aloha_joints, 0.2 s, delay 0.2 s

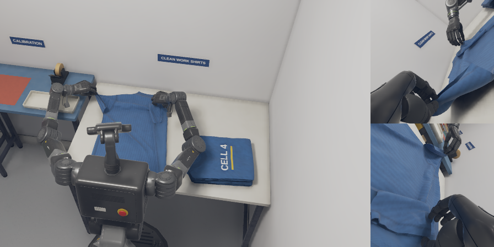R joints 80 20 -50 59 81 -62 -64, 714 -84 856, 43 6 -90, 14 98 13, 38, tips 15 22 124, 21 74 125, 4 76 125, -13 76 122, -28 78 109. L joints 75 39 -35 43 114 -68 -86, 711 321 887, 46 -37 -81, -31 79 -53, 0, tips 17 -47 121, 21 -59 126, 4 -54 124, -12 -51 122, -28 -53 109. Torso joints 178. Base. Camera -762 -369 2444, 65 6 -76, 13 -99 4
[1.315, 0.682, -0.616, 0.756, 1.983, -1.192, -1.502, 0.00, 0.017, -0.047, 0.121, 0.021, -0.059, 0.126, 0.004, -0.054, 0.124, -0.012, -0.051, 0.122, -0.028, -0.053, 0.109, 1.396, 0.351, -0.880, 1.029, 1.412, -1.077, -1.125, 0.40, 0.015, 0.022, 0.124, 0.021, 0.074, 0.125, 0.004, 0.076, 0.125, -0.013, 0.076, 0.122, -0.028, 0.078, 0.109, 0.178, 0.000, 0.000, 0.000]

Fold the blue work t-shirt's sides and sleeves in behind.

[1.315, 0.682, -0.616, 0.757, 1.984, -1.191, -1.502, 0.00, 0.018, -0.068, 0.110, 0.020, -0.040, 0.118, 0.004, -0.049, 0.121, -0.012, -0.051, 0.122, -0.028, -0.053, 0.109, 1.384, 0.347, -0.879, 1.020, 1.409, -1.066, -1.136, 0.43, 0.015, 0.019, 0.124, 0.021, 0.075, 0.125, 0.004, 0.075, 0.125, -0.013, 0.076, 0.121, -0.028, 0.078, 0.109, 0.178, 0.000, 0.000, 0.000]
